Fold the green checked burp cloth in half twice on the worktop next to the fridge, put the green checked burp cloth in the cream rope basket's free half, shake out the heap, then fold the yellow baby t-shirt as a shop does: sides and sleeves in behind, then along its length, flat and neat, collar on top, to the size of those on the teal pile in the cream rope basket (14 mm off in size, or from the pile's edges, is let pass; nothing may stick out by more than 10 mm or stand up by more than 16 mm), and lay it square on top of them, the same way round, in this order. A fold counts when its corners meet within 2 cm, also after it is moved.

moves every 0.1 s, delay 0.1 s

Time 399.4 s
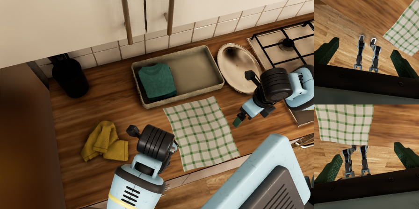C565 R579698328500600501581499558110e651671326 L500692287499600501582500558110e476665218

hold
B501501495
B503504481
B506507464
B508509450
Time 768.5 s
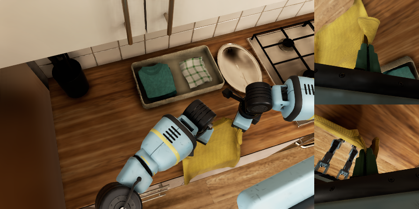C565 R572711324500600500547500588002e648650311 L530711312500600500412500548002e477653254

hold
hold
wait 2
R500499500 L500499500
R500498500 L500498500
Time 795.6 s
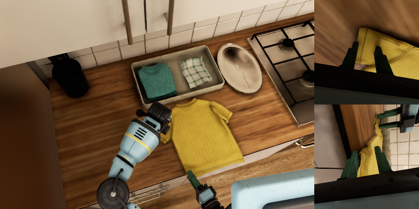C565 R533756289453526584488403523034e625781252 L503757332500600500562500579034e466701264

hold
hold
R500503499500501500492
R501505499
R501506499500501500492
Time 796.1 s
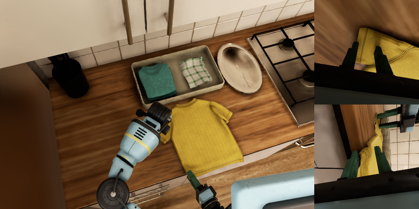C565 R533756289453526585488403523027e625781252 L503757332500600500562500579034e466701264

R501506498
R501506498500500500492
R501505499
R500503499500500500495
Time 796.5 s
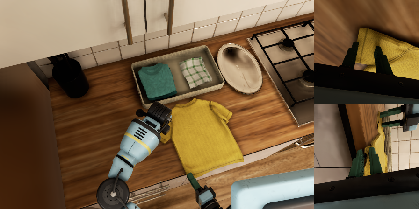C565 R533759288454526585488403523011e626782251 L503757332500600500562500579034e466701264

hold
R500500500500500500497
hold
hold
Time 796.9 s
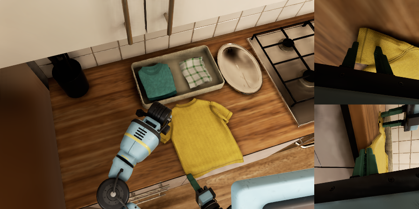C565 R533759288454526585488403523003e626782250 L503757332500600500562500579034e466701264

hold
L500504501500499500500
L501507501
L501506501500499500500
hold
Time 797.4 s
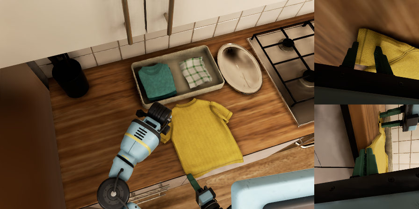C565 R533759288454526585488403523003e626782250 L503758333500600500561500579034e467701264

L500500500
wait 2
L500502500
hold
L500503500
L500504500
hold
